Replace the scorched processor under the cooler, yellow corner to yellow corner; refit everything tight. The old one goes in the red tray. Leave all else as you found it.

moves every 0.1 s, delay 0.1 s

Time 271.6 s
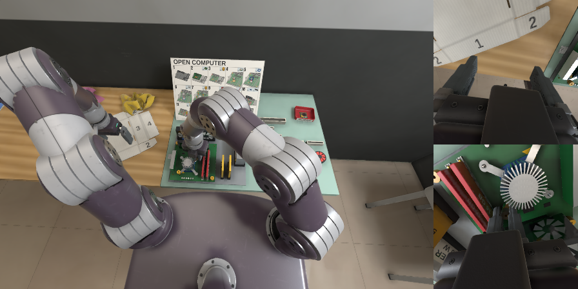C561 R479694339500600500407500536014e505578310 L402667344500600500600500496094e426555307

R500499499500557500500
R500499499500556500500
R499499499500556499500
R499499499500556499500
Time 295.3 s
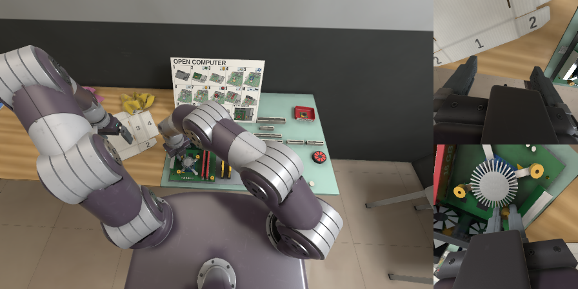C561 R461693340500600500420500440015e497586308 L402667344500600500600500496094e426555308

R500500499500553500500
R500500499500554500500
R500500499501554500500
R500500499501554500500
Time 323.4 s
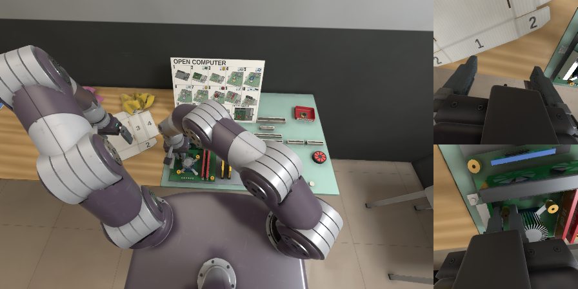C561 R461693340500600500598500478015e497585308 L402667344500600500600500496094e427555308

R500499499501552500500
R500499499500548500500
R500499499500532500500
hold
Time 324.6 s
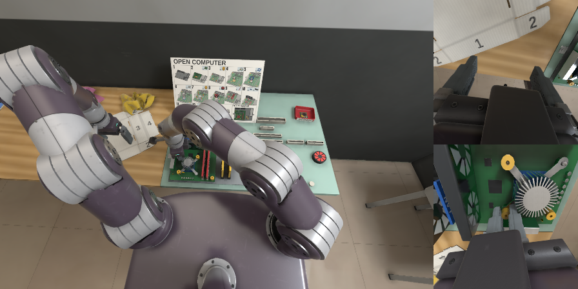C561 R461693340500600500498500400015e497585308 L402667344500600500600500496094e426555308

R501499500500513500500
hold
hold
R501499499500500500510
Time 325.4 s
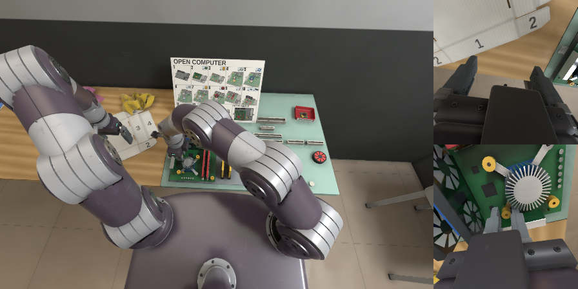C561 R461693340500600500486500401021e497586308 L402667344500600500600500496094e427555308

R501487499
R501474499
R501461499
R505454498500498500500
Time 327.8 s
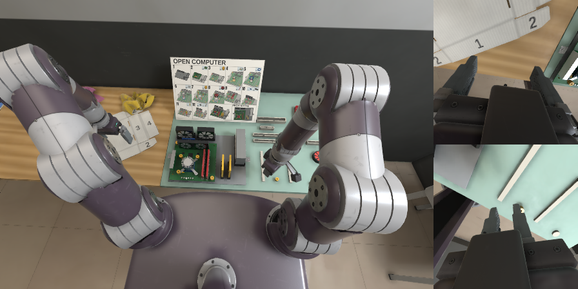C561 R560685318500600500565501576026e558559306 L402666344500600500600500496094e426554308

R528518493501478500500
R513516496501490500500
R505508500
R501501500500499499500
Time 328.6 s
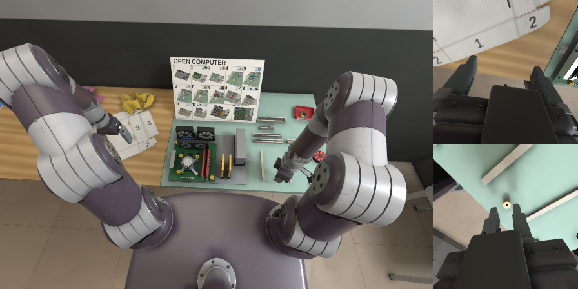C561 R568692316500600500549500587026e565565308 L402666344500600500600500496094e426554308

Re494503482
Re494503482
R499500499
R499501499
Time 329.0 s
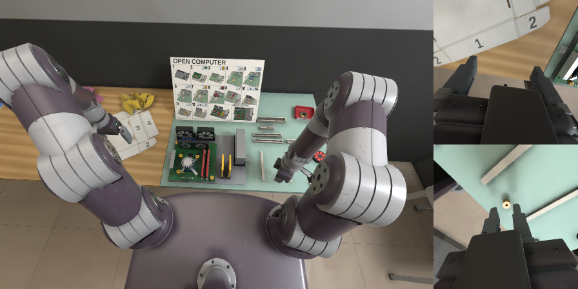C561 R568692316500600500549500587026e565565308 L402666344500600500600500496094e426554308

Re494504482
Re494503481
Re494503481
Re494503481
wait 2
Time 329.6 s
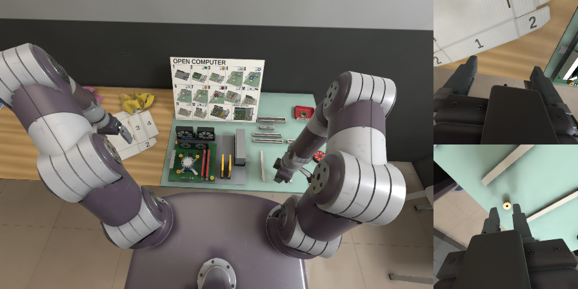C561 R567692316500600500549500587026e565566308 L402666344500600500600500496094e426554308

R501509499e501509499 Le500499500
R502518499e501519499 Le500499500
R502519499e501520499 Le500499500
R501515500
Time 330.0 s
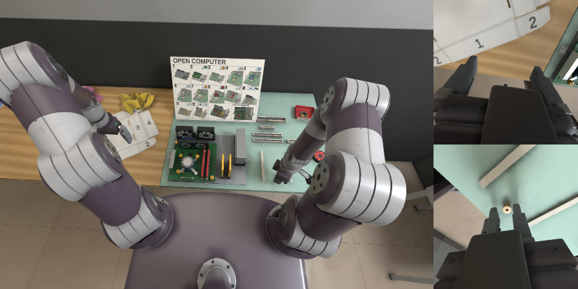C561 R568698316500600500548500587026e566571308 L402665344500600500600500496094e426553308

R501509499
hold
hold
R500499500500500500474
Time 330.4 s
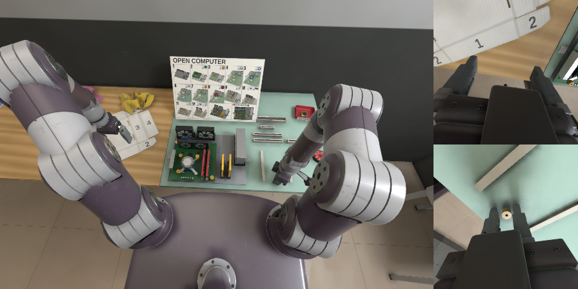C561 R568700316500600500549500587026e566573308 L402665344500600500600500496094e426553308

hold
hold
hold
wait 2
R500487499
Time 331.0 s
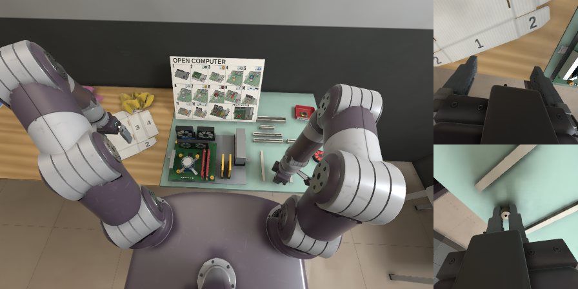C561 R568700316500600500549500587015e566573308 L402665344500600500600500496094e426553308

R499474499500498500500
R490466499500491500500e491467500 Le499500500
R478464500500481500500e482464504 Le500501500
R465468501500468500500 L500499499
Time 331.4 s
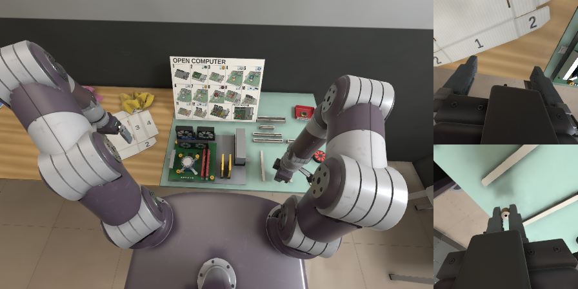C561 R566691316500600500544500590015e563565307 L401665344500600500600500496094e425554308

R456476501500459501500
R452480500500455501500
R454482499500455501500
R464486498500464501500
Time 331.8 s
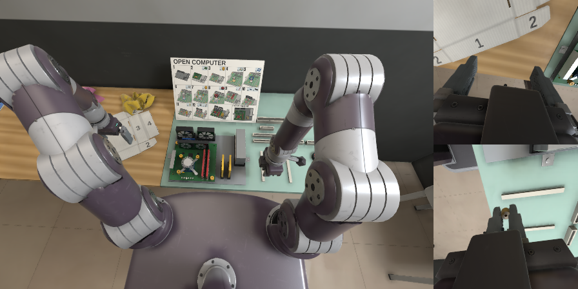C561 R549680318501600500491500600015e549554306 L402667344500600500600500496094e426555308

R473490498500474501500
R479493498500479501500
R481493499500480501500
R475492500500475501500
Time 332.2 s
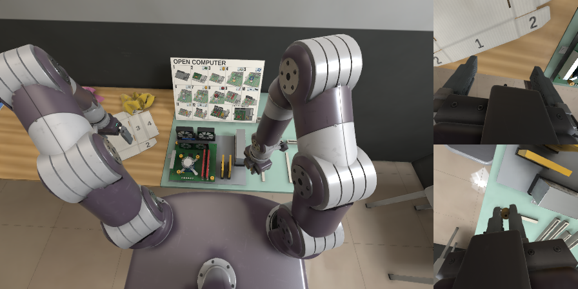C561 R535674318501600500449500586015e538548307 L402667344500600500600500496094e426555308

R462490500499465501500e476494488
R452492500499457501500
R447496500499454501500
R447498502500454501500
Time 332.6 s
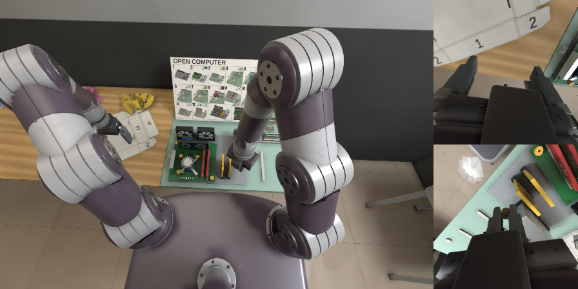C561 R517670318501600500411501545015e525546301 L402666344500600500600500496094e426554308

R447500502500454502500
R448503503499454502500
R448507502499454501500
R451514502500457501500
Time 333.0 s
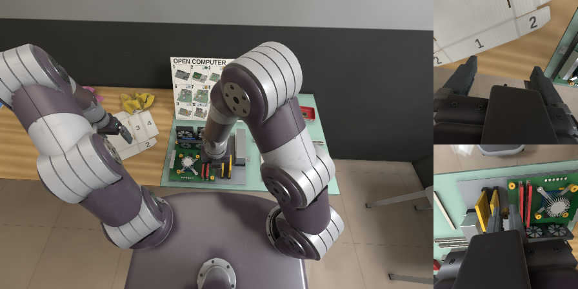C561 R498671319501600500401501487015e515549299 L402666344500600500600500496094e426554308

R457523501500462502500
R469528501500473502500
R485529500500486501500
R496525500
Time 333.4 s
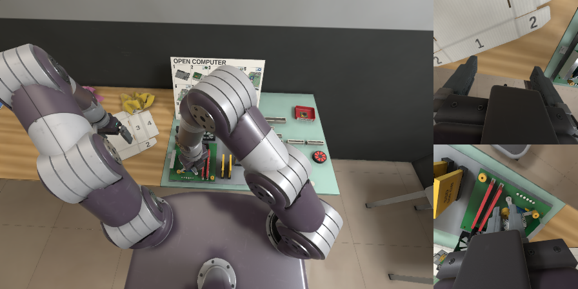C561 R480679320501600500422500438015e503559301 L402666344500600500600500496094e427554308

R501518500
R501510499
R501504499
hold
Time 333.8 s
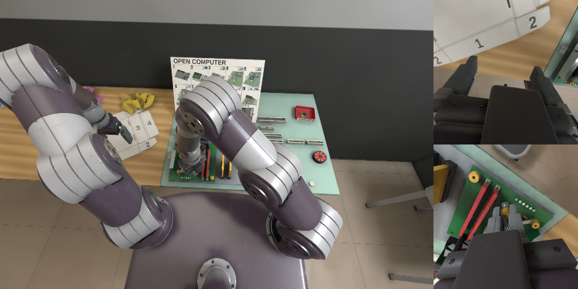C561 R478688320500600500424500435015e499566303 L402666344500600500600500496094e426554308

hold
hold
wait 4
R502505500
R502509500
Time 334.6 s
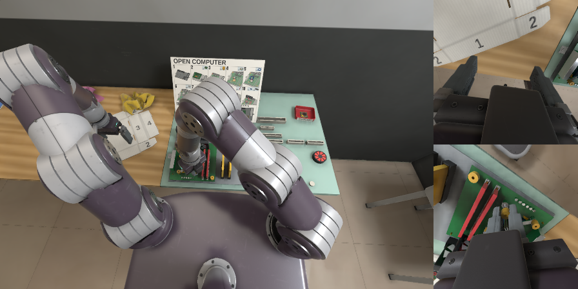C561 R478688320500600500424500435015e499566303 L402666344500600500600500496094e426554308

R502510499
R501508499
R501504499
hold
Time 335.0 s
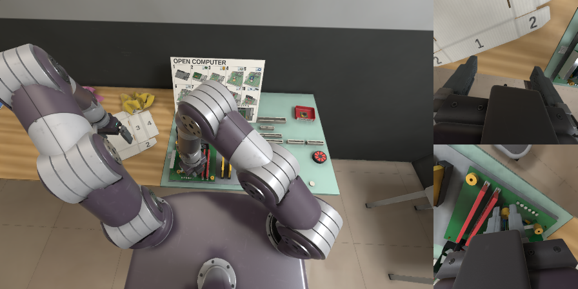C561 R479692320500600500424500435015e498570305 L402666344500600500600500496094e427554308

hold
R501500499500522500500
R501500499501544500500
R501500499501553500500
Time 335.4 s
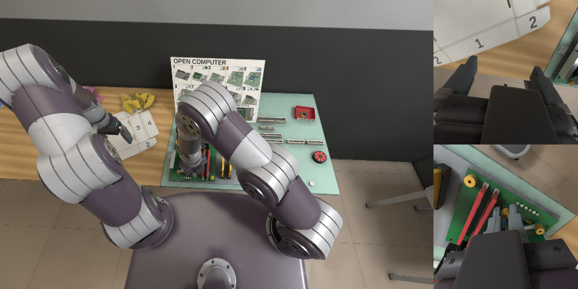C561 R479692320500600500417500445014e498570305 L402666344500600500600500496094e427554308

R501500499500554500500
R501500499500554500500
R501500499500553500500
R501500499500553500500
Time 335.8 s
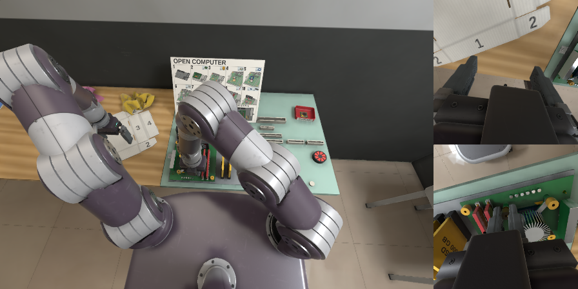C561 R479692320500600500402500520014e498570305 L402666344500600500600500496094e426554308

R501500499500554499500
R501500499500554499500
R501500499500553500500
R501500499500553500500
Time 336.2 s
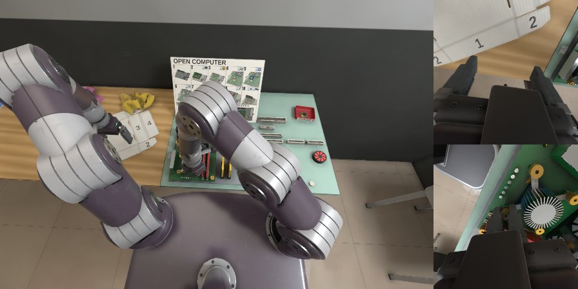C561 R479693321500600500446500584014e498570305 L402666344500600500600500496094e426554308

R501500499500553499500
R501500499500554500500
R501500499500554500500
R501500499500553500500
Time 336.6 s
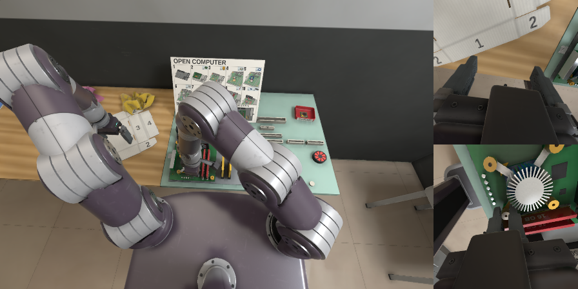C561 R479693320500600500522500598014e498570305 L402666344500600500600500496094e427554308

R501500499500553500500
R501500500500554500500
R501500500500554499500
R501500500500553499500
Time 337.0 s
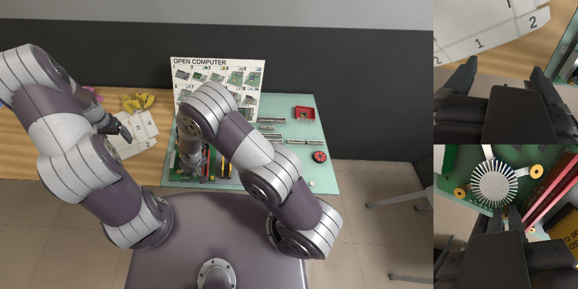C561 R479693320500600500590500544014e498570305 L402666344500600500600500496094e427554308

R501500500501553500500
R501500500501553500500
R501500500501553500500
R501500500501553500500
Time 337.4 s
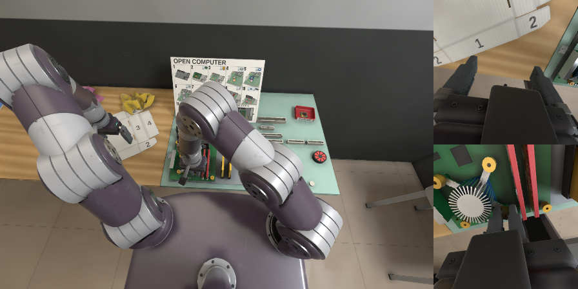C561 R479693320500600500597500477014e498570305 L402666344500600500600500496094e427554308

R501500500500554499500
R501500500500554499500
R501500500501553499500
R501500499501553499500
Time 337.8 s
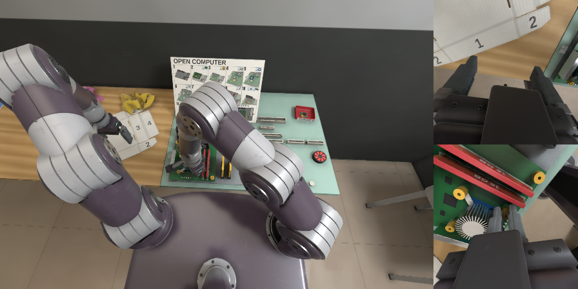C561 R479693321500600500552500415014e498570305 L402666344500600500600500496094e426554308

R501500499500554500500
R501500499500554500500
R501500499500550500500
R501500499500531500500
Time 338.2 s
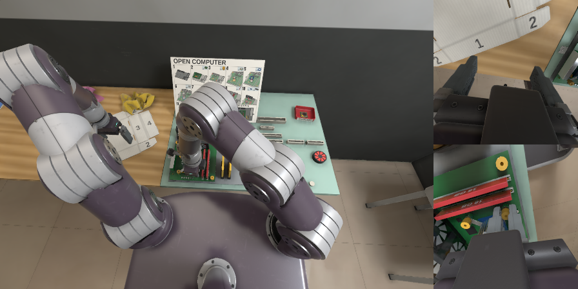C561 R479693320500600500467500406014e498570304 L402666344500600500600500496094e426554308

R501499499500511500500
hold
hold
R501500499500495500510
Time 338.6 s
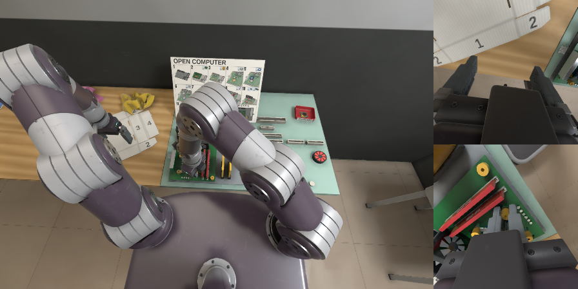C561 R479693320500600500450500414014e498570304 L402666344500600500600500496094e427554308

R501500499500488500507
R501499499500470500500
R501499499500453500500
R501499499500445500500
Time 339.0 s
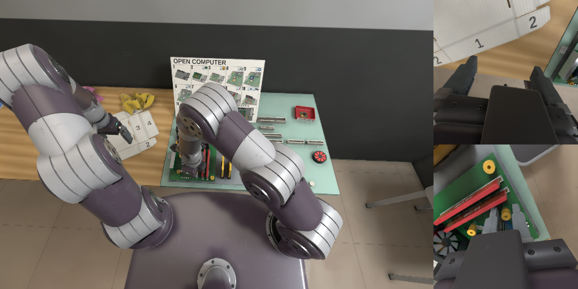C561 R479693320500600500470500405024e498570304 L402666344500600500600500496094e426554308

R501499499500444500500
R501499499500444500500
R501500499500444500500
R501500499500443501500
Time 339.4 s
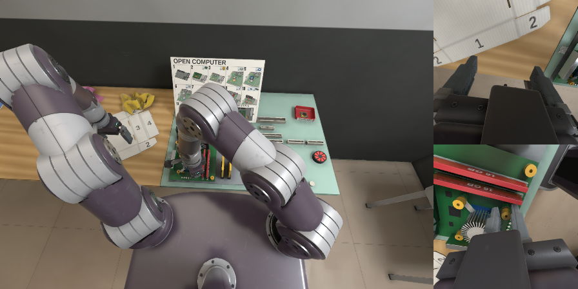C561 R479693320500600500549500413021e498570304 L402666344500600500600500496094e426554308

R501499499499443501500
R501499499499444500500
R501499499500444500500
R501499499500443500500
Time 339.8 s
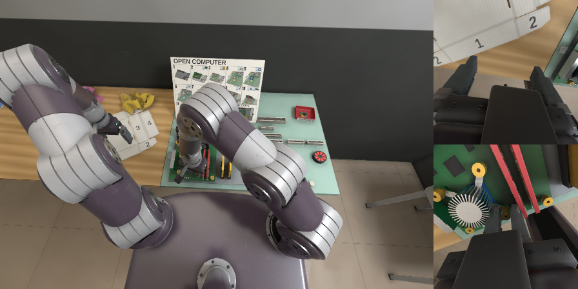C561 R479693320500600500598500478021e498570304 L402666344500600500600500496094e426554308

R501499499500444500500
R501499499500444500500
R501499499500443500500
R501499500500443500500
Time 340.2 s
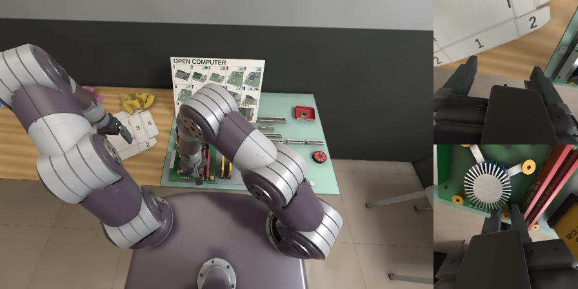C561 R479693320500600500581500558021e498570304 L402666344500600500600500496094e427554308

R501499500500444500500
R501499499500444500500
R501500499499444500500
R501500499499443500500
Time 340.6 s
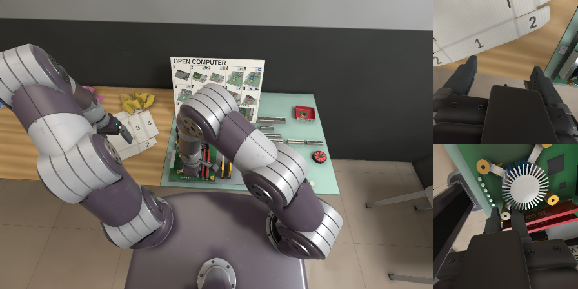C561 R479693320500600500501500600021e499570304 L402666344500600500600500496094e426554308

R501499499500443501500
R501499499500444501500
R501499499500444500500
R501499499500444500500
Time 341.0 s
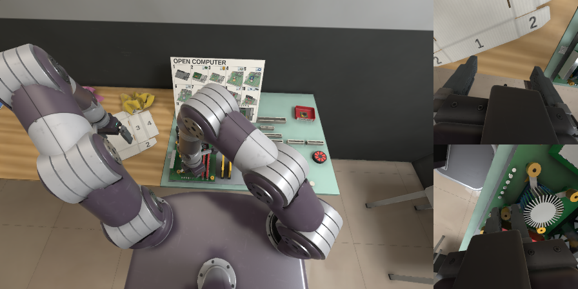C561 R479693320500600500426500568021e499570304 L402666344500600500600500496094e426554308

R501499499500443500500
R500499499500444501500
R500499499500444501500
R501500499500444500500
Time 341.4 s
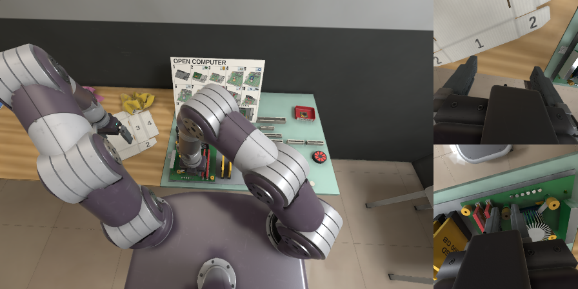C561 R479693320500600500400500491021e499570304 L402666344500600500600500496094e426554308

R501500499500448500479
R501499499500471500500
R501499500500499501500
R501499499500528500500e498498503 Le499501500
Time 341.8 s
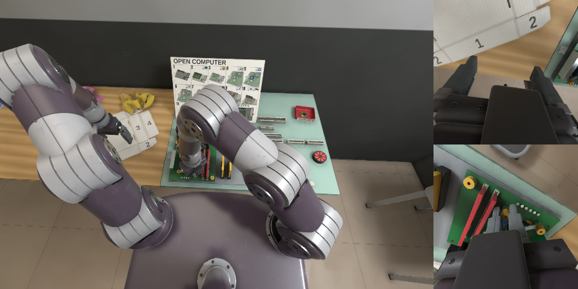C561 R479693320500600500421500439015e499571304 L402666344500600500600500496094e427554308

R501499499500547500500
R501499500501555500500
R501499500501557500500
R501499500501557500500
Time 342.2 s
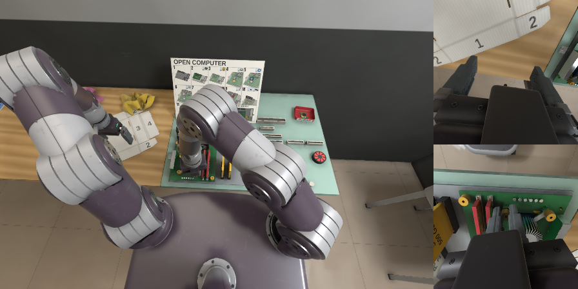C561 R479694320500600500400500491015e498571304 L402667344500600500600500496094e427555308

R501499500500556499500
R501499500500556499500
R501498499501557499500
R501498499501557499500
